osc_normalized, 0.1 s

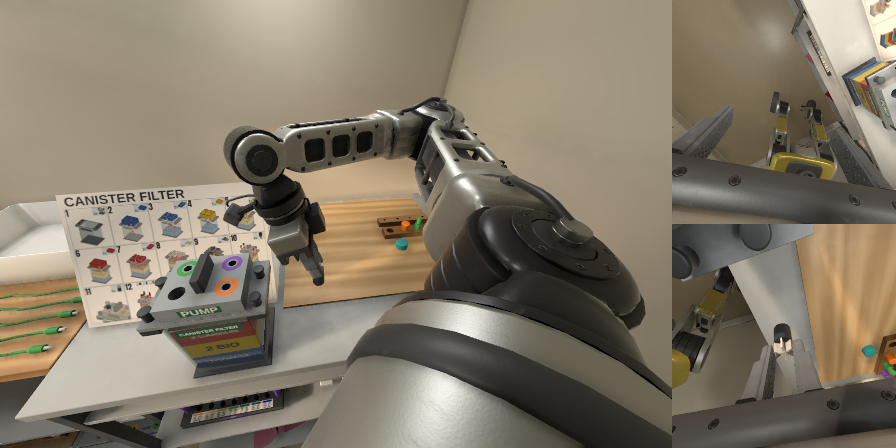R 276 -265 207, -22 -20 -96, 66 -75 0, 21. L 362 178 417, 0 0 -100, 0 -100 0, 110. Base. Head -54 38. Camera 91 -70 505, 46 -64 -61, -81 -59 0

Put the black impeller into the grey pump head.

[0.077, 0.107, 0.099, 0.003, 0.004, 0.008, 0.74, 0.000, 0.000, 0.000, 0.000, 0.000, 0.000, -1.00, 0.000, 0.000, 0.000, 0.000, 0.000]
